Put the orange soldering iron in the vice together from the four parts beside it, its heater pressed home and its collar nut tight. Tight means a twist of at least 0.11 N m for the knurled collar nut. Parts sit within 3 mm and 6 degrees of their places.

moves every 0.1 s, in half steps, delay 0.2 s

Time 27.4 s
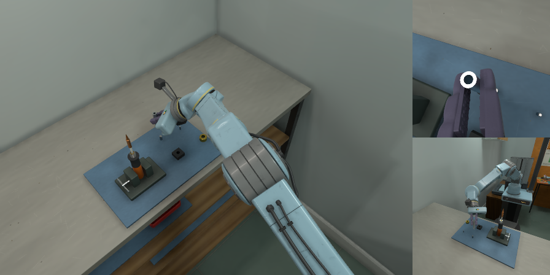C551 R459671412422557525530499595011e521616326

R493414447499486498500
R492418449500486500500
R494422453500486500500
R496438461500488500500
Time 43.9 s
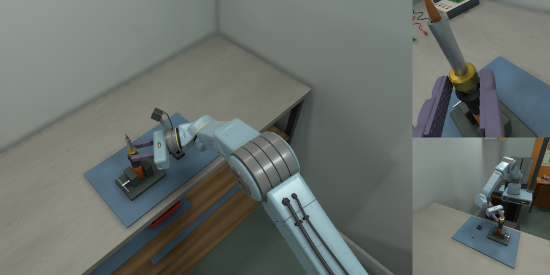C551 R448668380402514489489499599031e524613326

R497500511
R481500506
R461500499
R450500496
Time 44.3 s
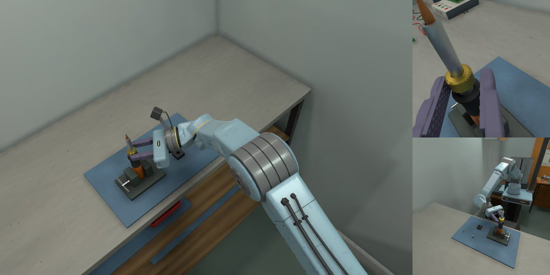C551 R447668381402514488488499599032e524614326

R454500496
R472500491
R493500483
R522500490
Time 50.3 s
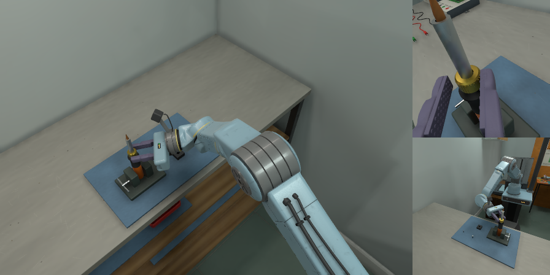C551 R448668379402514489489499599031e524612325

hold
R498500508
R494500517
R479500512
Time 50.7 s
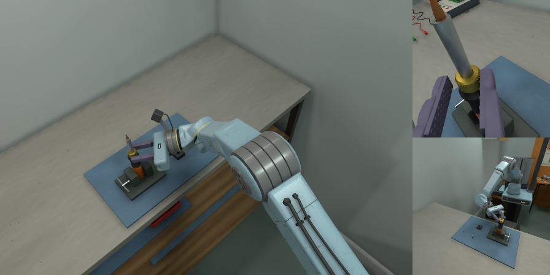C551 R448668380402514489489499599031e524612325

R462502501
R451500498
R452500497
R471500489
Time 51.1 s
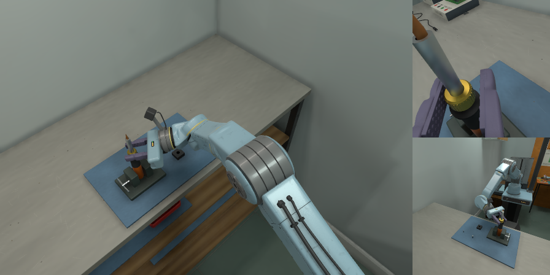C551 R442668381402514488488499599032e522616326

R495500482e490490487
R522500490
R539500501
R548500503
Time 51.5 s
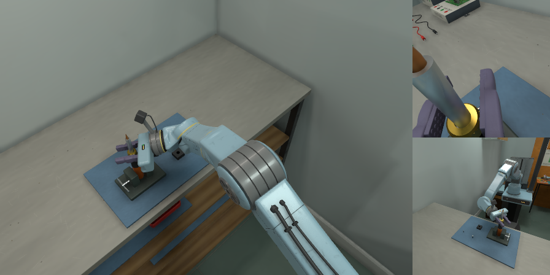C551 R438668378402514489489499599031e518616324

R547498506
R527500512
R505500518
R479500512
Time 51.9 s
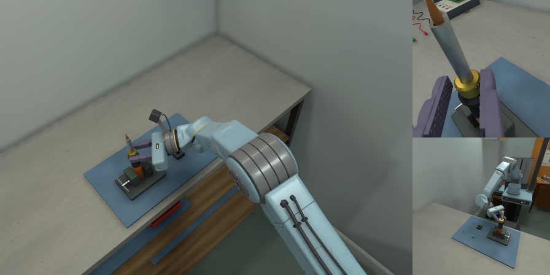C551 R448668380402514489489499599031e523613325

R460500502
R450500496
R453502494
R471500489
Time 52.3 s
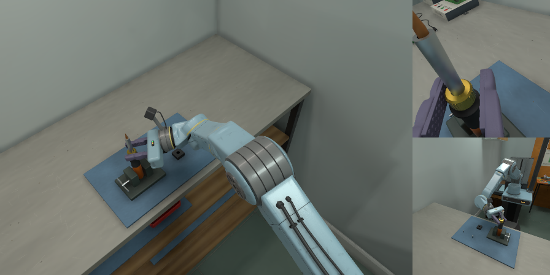C551 R442668381402514488488499599032e521616326

R495500482
R521498488
R539500501
R550502507
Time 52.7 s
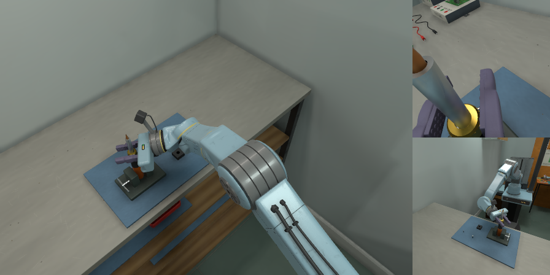C551 R438668378402514489488499599031e519616324

R549500505
R527500512
R506502519
R479500512
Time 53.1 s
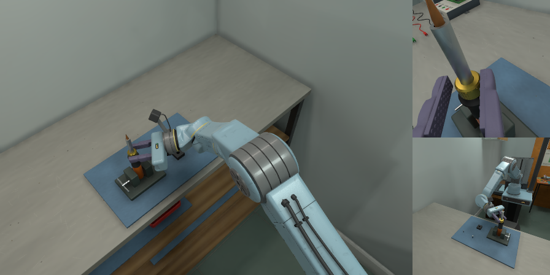C551 R447668380402514489489499599031e523613325

R461500499
R450500496
R451500495
R468502488e479506487
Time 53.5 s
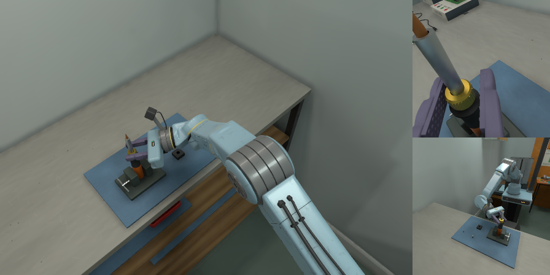C551 R443668381402514488488499599032e522616326

R490502483e488490486
R517500490
R537498500
R540502503
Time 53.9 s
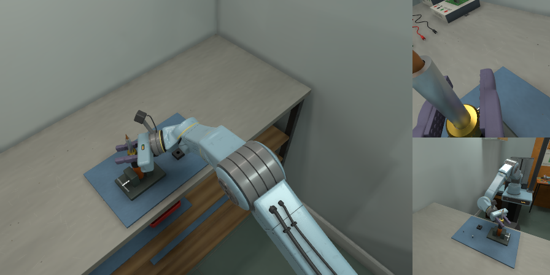C551 R438668378402514489488499599031e518617324

R536500503500500500469
R520500503
hold
hold
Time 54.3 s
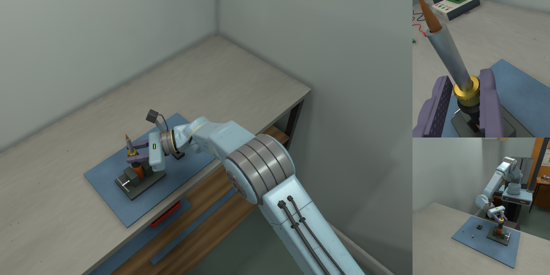C551 R446668379402514489489499599028e522613325

hold
hold
R501500502500514500500
R503500505500528500500
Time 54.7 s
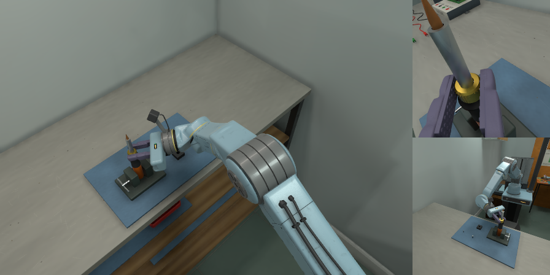C551 R446668379402514489488499599023e522613325

R505500504500534500500
R505500504500538500500
R505500504500538500500
R504500503499538498500
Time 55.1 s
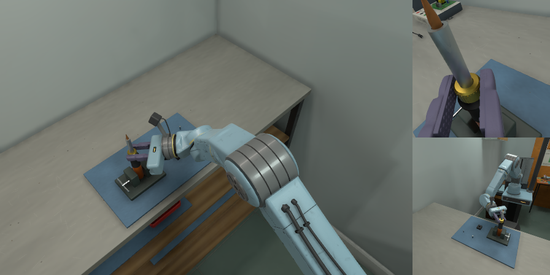C551 R446668380401514508508499600024e521609321

R504502503499536498500
R505502502500532500500
R504502503500518500500
hold
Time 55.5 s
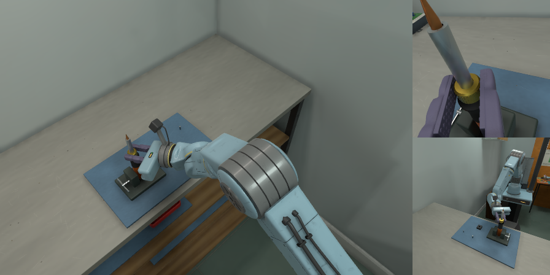C551 R447668380407514534535499594024e518602313

R501502502
hold
R501502502500500500510
hold
hold
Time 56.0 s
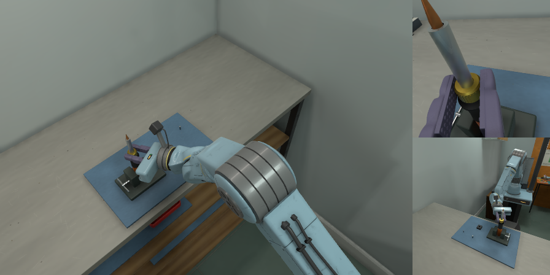C551 R447668380409513539539499592023e517601311

R499498498
R502498499500500500526
R515498498
R531496499
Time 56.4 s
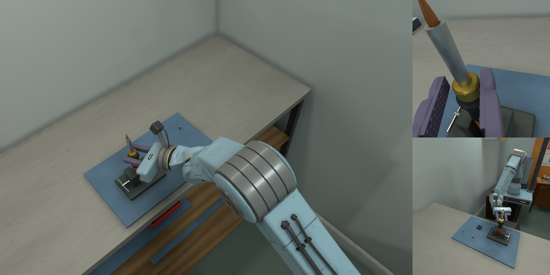C551 R448668381409513539539499592034e517601311

R548490492
R560484485
R561474482
R557466482
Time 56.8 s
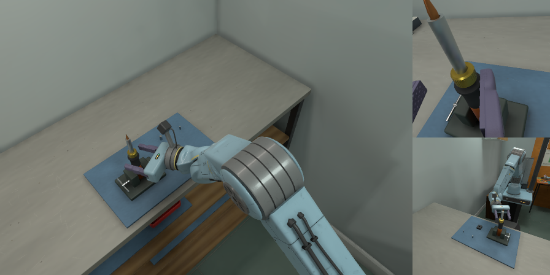C551 R454667380409514539540499592060e520598311

R543468483
R530476488
R514490497
R504498500
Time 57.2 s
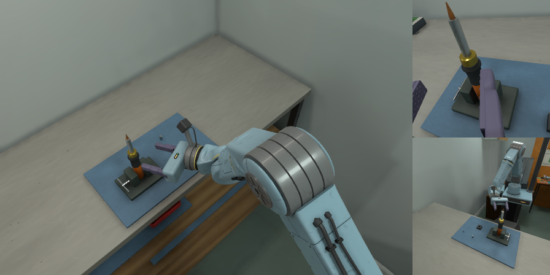C551 R466661375409513539540499592060e527590308

hold
hold
hold
hold
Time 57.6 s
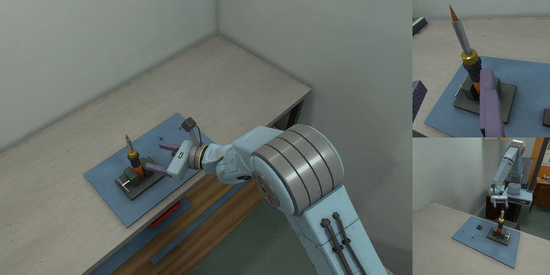C551 R468660375409514539540499592060e529588308

hold
hold
hold
hold
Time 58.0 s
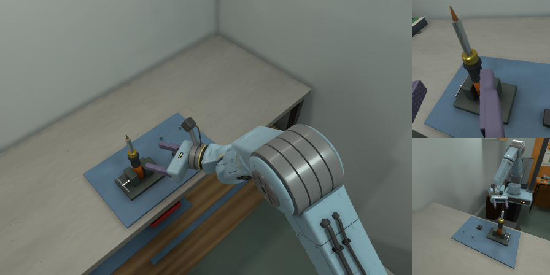C551 R468660375409514539540499592060e529588308

hold
hold
hold
hold
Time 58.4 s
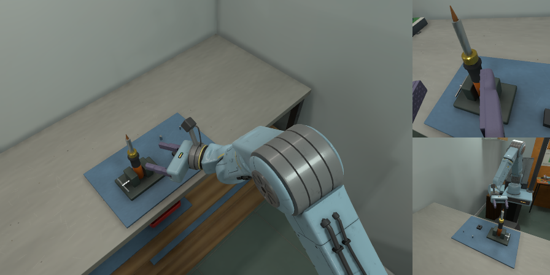C551 R468660375409513539540499592060e529588308

done
